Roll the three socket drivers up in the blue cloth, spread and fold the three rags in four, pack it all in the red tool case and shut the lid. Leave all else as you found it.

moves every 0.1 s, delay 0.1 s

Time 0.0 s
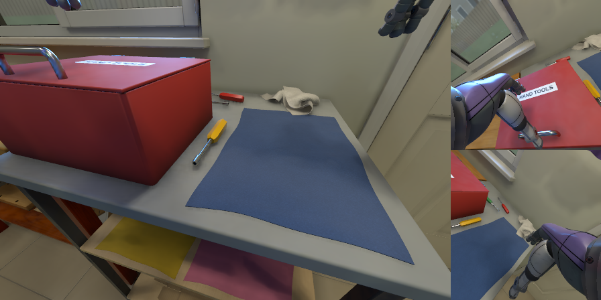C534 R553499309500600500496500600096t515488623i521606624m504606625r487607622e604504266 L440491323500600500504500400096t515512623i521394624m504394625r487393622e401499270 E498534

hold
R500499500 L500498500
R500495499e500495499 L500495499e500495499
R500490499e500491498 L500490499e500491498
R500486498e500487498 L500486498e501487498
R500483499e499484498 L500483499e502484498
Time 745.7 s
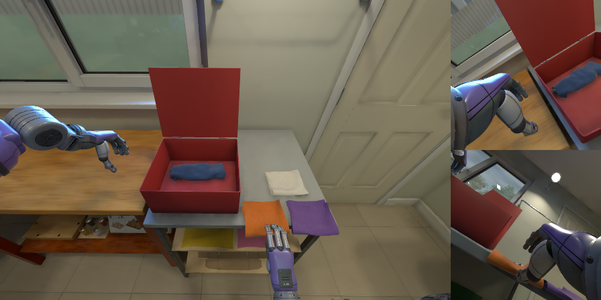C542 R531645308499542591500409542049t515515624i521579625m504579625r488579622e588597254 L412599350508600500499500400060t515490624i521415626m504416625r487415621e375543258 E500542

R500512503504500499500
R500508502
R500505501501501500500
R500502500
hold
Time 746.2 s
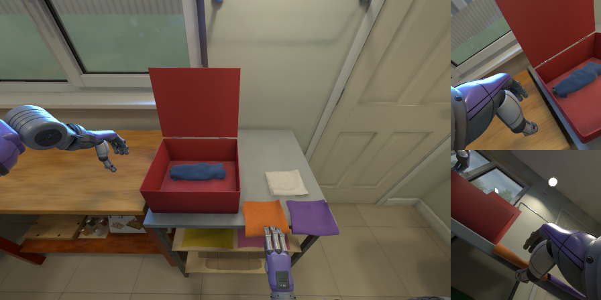C542 R531649309500537593500407537049t515515624i521579625m504579625r488579622e583600253 L412599350508600500499500400060t515490624i521415626m504416625r487415621e375543258 E500542

hold
R500500506
R500500512i500499500
R500500515
R500500514t500502500i500498500m500498500r500498500
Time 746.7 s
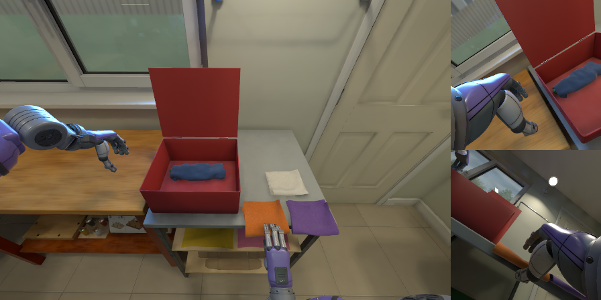C542 R531649312500537593500407537049t515515624i521579625m504579625r488579622e582600254 L412599350508600500499500400060t515490624i521415626m504416625r487415621e375543258 E500542

R500500512t501505500i500498500m500499500
R500500510t500502500i500498500m500498500r500498500
R500499508t500502500i500498500r500497500
R500499506t500507499i500495500m500497500r500494500
R500498503t500504500m500496500r500496500
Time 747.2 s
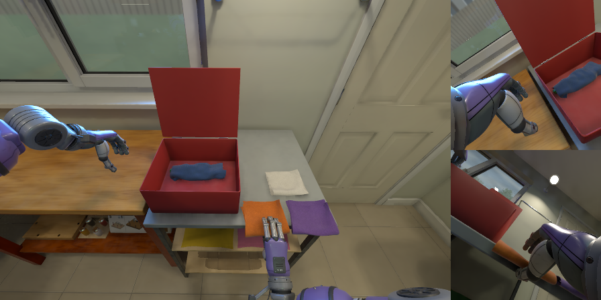C542 R531649317500537593500407537043t515518624i521576625m504577625r488576622e582600256 L412599350508600500499500400060t515490624i521415626m504416625r487415621e375543258 E500542

Rt500503500i500497500m500499500r500495500
Rt501509499i500494499m500496500r500496500
R500499499t500501500i500498500m500499500r500499500
Rt500505499i500496499m500497499r500497500
Rt499498500i500500501m500498500r499500500
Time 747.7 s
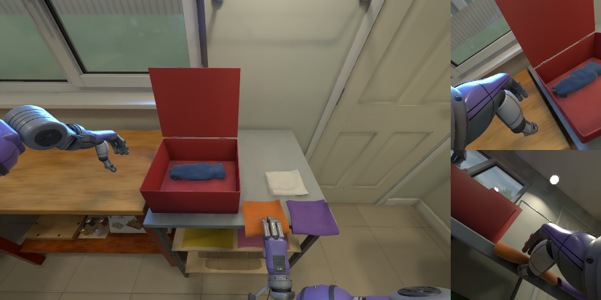C542 R531648318500537593500407537030t516526624i521569625m504572625r488570622e582600256 L412599350508600500499500400060t515490624i521415626m504416625r487415621e375543258 E500542

Rt500502500i500499500m500499500r500496500
Rt500507499i500497499m500498500
R500501499t500501501i500498500m500496501r500499500
Rt500501500i500497500m500499500r500497500
Rt501507498i500494499m500497499r500497500
Rt500501500i500498500m500496500r500498500
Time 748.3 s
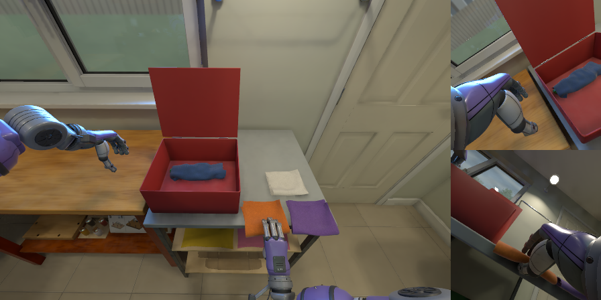C542 R531648317500537593500407537024t515529624i521566625m504568626r488566622e582600256 L412599350508600500499500400060t515490624i521415626m504416625r487415621e375543258 E500542

Rt500501500m500498500r500497500
Rt499496502r500501500
R500500499t500499500m500499500r500499500
Rt500506498i500496499m500497499r500497500
Rt500502500i500497500m500496500r500498500
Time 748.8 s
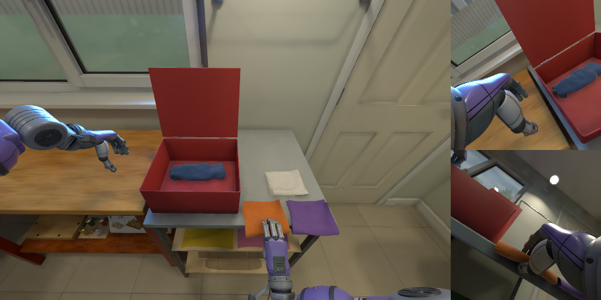C542 R531648317500537593500407537020t515530624i521564625m504566625r488563622e582600256 L412599350508600500499500400060t515490624i521415626m504416625r487415621e375543258 E500542

Rt500504500i500498500m499500500r500498500
Rt501508498i500496499m500499500r500499500
Rt500498500i500501500m500501500
Rt500503499i500497499m500497499r500497500
Rt500507498i500495499m500496499
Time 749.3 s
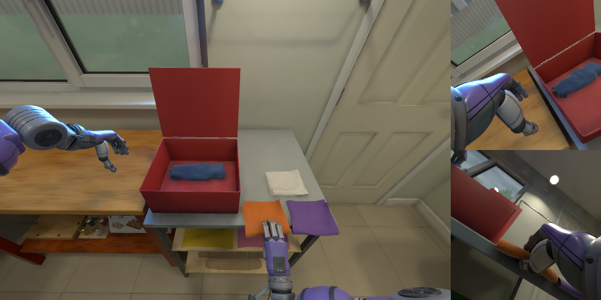C542 R531649317500537593500407537011t516536623i521560624m504563625r488560622e582600256 L412599350508600500499500400060t515490624i521415626m504416625r487415621e375543258 E500542

Rt501514496i500492498m500495499
Rr500498500
R500500499t501509497i499493498m500497499
Rt501509497r500497500
Rm500497500
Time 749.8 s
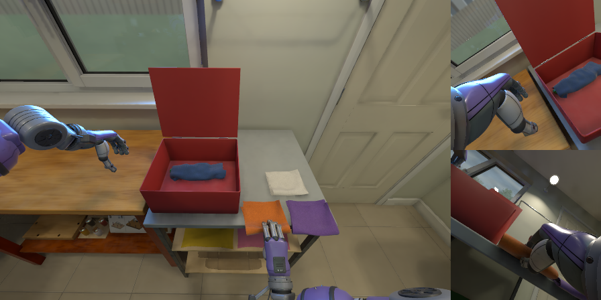C542 R531648317500537593500407537001t516542622i521557624m504559624r488557622e582600256 L412599350508600500499500400060t515490624i521415626m504416625r487415621e375543258 E500542

Ri500492497
R500501499t501510496i500491497m500497499r500498499
Rm500496499
R500501499
Rr500499500
Rt501511496i500490497
R500501500r500498500
hold
Rt501512495m501496498
Rt501513495
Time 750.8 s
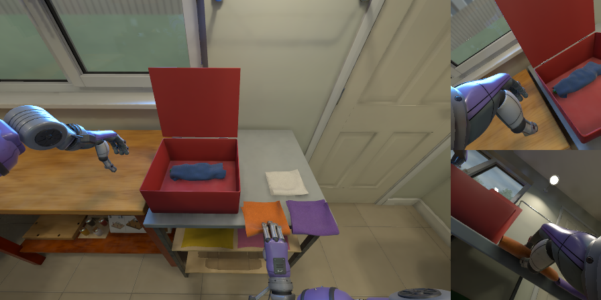C542 R531649317500537593500407537001t516541622i521557625m504557624r487554622e582600256 L412599350508600500499500400060t515490624i521415626m504416625r487415621e375543258 E500542

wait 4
R500496501498500500500
R500491501496500500500
R500485502494500500500e515488506
R500482503493500500500
R501479507491500500500r500499500
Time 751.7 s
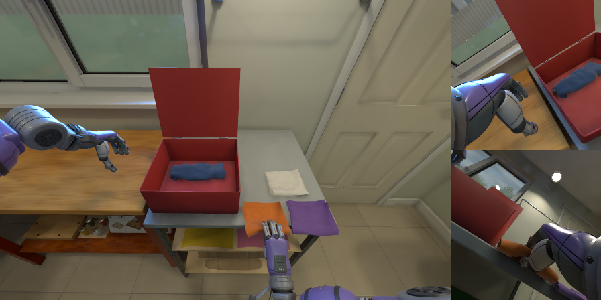C542 R531646317500542591500409542000t516542622i521557625m504557624r488553622e586597257 L412599350508600500499500400060t515490624i521415626m504416625r487415621e375543258 E500542

R501478510489500500500
R501476514488500500500
R501475517487500500500
R501477518487499500500
R501479518488499500500
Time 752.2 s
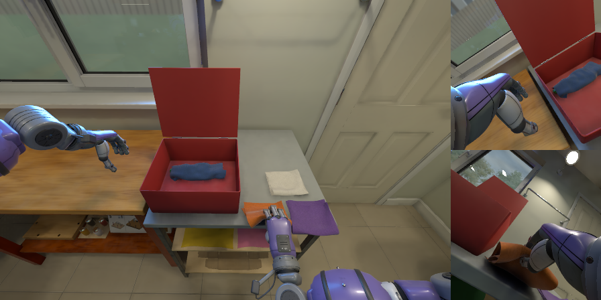C542 R532635323500560580500420560000t516542622i521557625m504557624r488552622e596588260 L412599350508600500499500400060t515490624i521415626m504416625r487415621e375543258 E500542

R501480519488500500500e511480512
R501482519489500500500e508481513
R501481520488500500500e508481513
R501481519488500500500
R501478520487500500500
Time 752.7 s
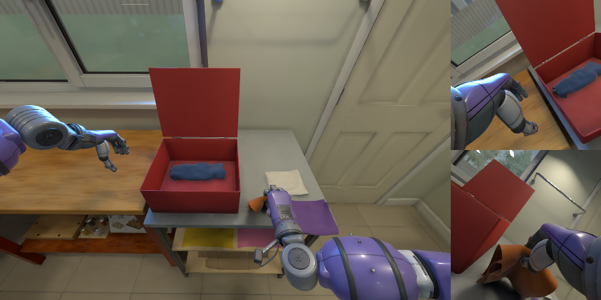C542 R532625332500576565499435576000t516542622i521557625m504557624r488552622e602578266 L412599350508600500499500400060t515490624i521415626m504416625r487415621e375543258 E500542

R501477520486500500500
R501477520484500500500
R501476520484500500500
R501479517486500500500
R501484513489500500500
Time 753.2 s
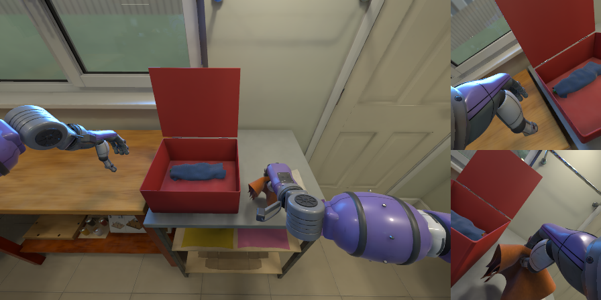C542 R533614342500590544499456590000t516542622i521557625m504557624r488552622e604567273 L412599350508600500499500400060t515490624i521415626m504416625r487415621e375543258 E500542

R500491507494500500500
hold
hold
hold
hold
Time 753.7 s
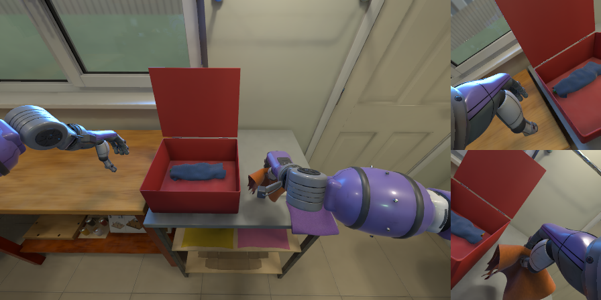C542 R533610345500594535499465594000t516542622i521557625m504557624r488552622e603563277 L412599350508600500499500400060t515490624i521415626m504416625r487415621e375543258 E500542

hold
hold
hold
hold
hold
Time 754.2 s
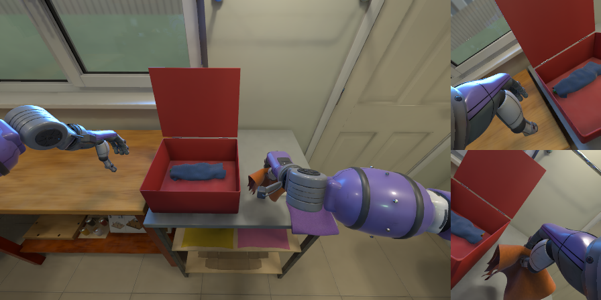C542 R533610345500594535499465594000t516542622i521557625m504557624r488552622e603563277 L412599350508600500499500400060t515490624i521415626m504416625r487415621e375543258 E500542

hold
hold
hold
hold
hold
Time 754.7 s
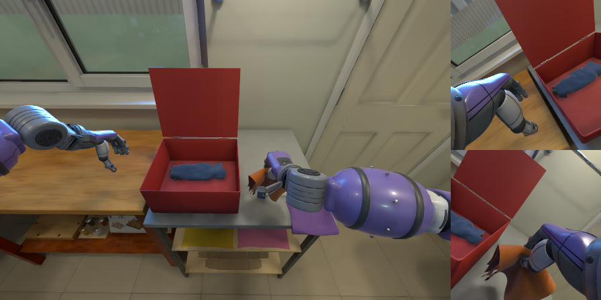C542 R533610345500594535499465594000t516542622i521557625m504557624r488552622e603563276 L412599350508600500499500400060t515490624i521415626m504416625r487415621e375543258 E500542

hold
hold
hold
hold
R499488505496500500500e499490508
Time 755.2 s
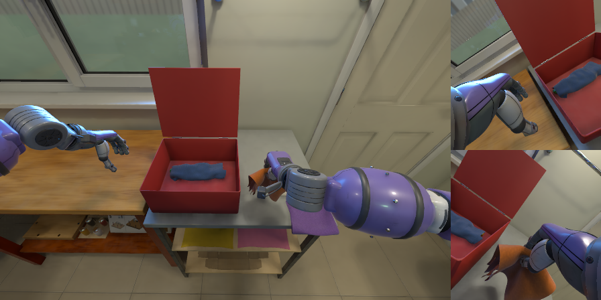C542 R533610345500594535499465594000t516542622i521557625m504557624r488552622e603563276 L412599350508600500499500400060t515490624i521415626m504416625r487415621e375543258 E500542

R498475510493500500500e498482514
R496466515492500500500e495478517
R494465515491500500500
R493465514490500500500
R491470511490500500500
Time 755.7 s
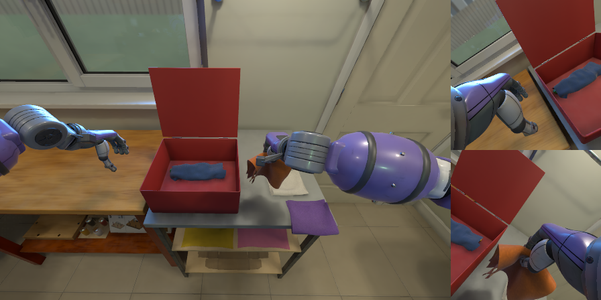C542 R531596350500597523499477597000t516542622i521557625m504557624r488552622e602556283 L412599350508600500499500400060t515490624i521415626m504416625r487415621e375543258 E500542

R487474510492500500500
R482478508493500500500
R475481507493500500500
R470483505493500500500
R468488504494500500500e470490523
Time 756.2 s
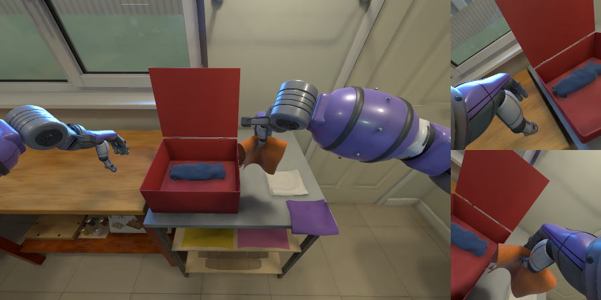C542 R522584354500600508499492600000t516542622i521557625m504557624r488552622e593549293 L412599350508600500499500400060t515490624i521415626m504416625r487415621e375543258 E500542

R469492503495500499500
R469496502495500500500
R471498500496500500500
R472500498496500500500
R472500497497500500500
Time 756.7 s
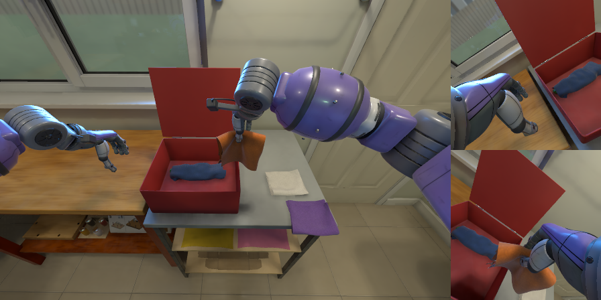C542 R506581354500600499499501600000t516542622i521557625m504557624r488552622e577546303 L412599350508600500499500400060t515490624i521415626m504416625r487415621e375543258 E500542

R472500497497500500500
R473500497497500500500
R474500497497500500500
R475500497497500500500e477495506
R476501496497500500500
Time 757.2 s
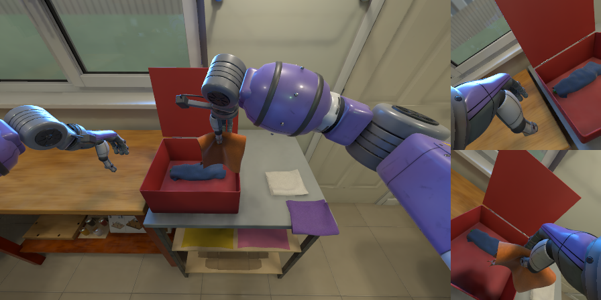C542 R492581352500600493499507600000t516542622i521557625m504557624r488552622e564546308 L412599350508600500499500400060t515490624i521415626m504416625r487415621e375543258 E500542

R477503496497500500500
R478507495497500500500
R478510495497500500500
R479512495
R482513496498500501500
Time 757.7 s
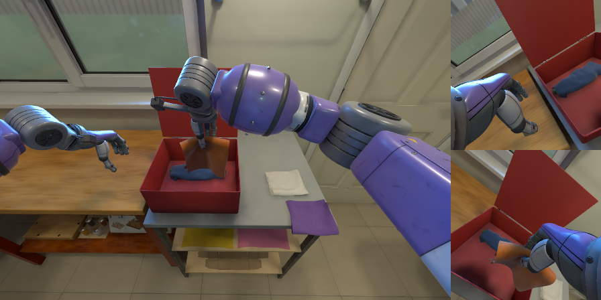C542 R480584350501599487499513599000t516542622i521557625m504557624r488552622e553545310 L412599350508600500499500400060t515490624i521415626m504416625r487415621e375543258 E500542

R487513497498500501500
R490515497
R494516497499500500500
R496519497
R498522498499500500500
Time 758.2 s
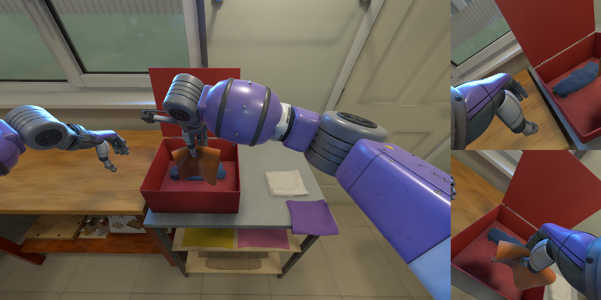C542 R474592348500599484499516599000t516542622i521557625m504557624r488552622e547549310 L412599350508600500499500400060t515490624i521415626m504416625r487415621e375543258 E500542

R498524498
R498525499499500500500e499509498
R499524499
R499520499
R500516499
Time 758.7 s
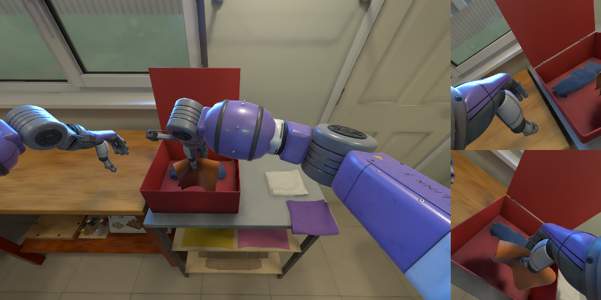C542 R473604347500599483499517599000t516542622i521557625m504557624r488552622e546555308 L412599350508600500499500400060t515490624i521415626m504416625r487415621e375543258 E500542

R500508499
hold
R500500500
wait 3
R500503497499498500500
R500507494498496500500
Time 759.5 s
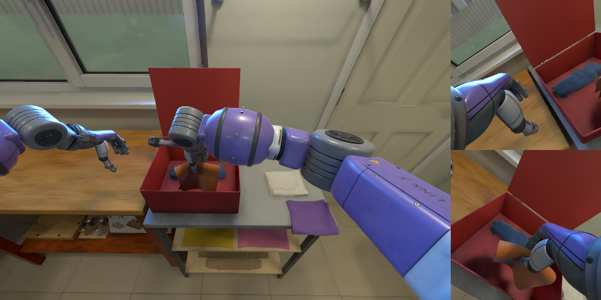C542 R473607347500599483499517599000t516542622i521557625m504557624r488552622e546557308 L412599350508600500499500400060t515490624i521415626m504416625r487415621e375543258 E500542

R500511492498495500500
R500511492498495500500
R500512492497494500500
R500512492497494500500
R500513494497496500500
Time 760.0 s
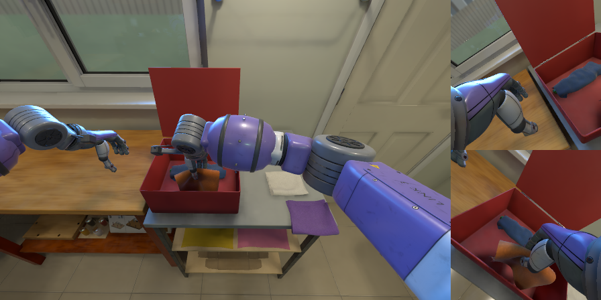C542 R473612343502598479491521597000t516542622i521557625m504557624r488552622e548560307 L412599350508600500499500400060t515490624i521415626m504416625r487415621e375543258 E500542

R499512496497497500500
R499511498498498499500
R500511499498498499500
R500511500498499500500
R500511500497499500500
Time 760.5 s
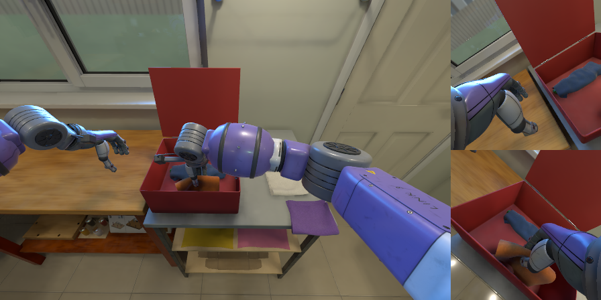C542 R473618341504597475486525596000t516542622i521557625m504557624r488552622e547563306 L412599350508600500499500400060t515490624i521415626m504416625r487415621e375543258 E500542

R500510500
R500510500498500500500
R500509502498500500500
R500508504497500499500
R500507506497501499500
